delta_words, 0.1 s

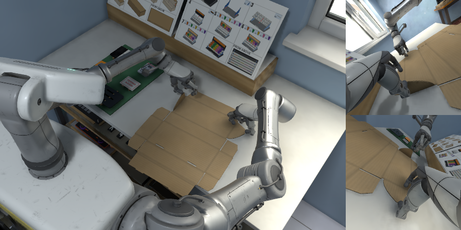R 278 1069 818, -5 100 5, -74 -7 67, 30, tips 14 18 122, 17 80 124, 6 47 80, -11 43 71. L 70 1020 951, 26 96 -12, -87 29 39, 17, tips 17 -30 118, 17 -81 123, 7 -47 80, -11 -43 71. Base. Camera 1854, 1 77 64, 100 -1 0

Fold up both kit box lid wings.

R down 3 near 1 tipaway 0 close 4t501505501i500501500m500500500r500500500 L right 21 down 8 near 14 tipnear 1 tipright 1 open 1t499502503i500500500m500500500r500500500 B500500500
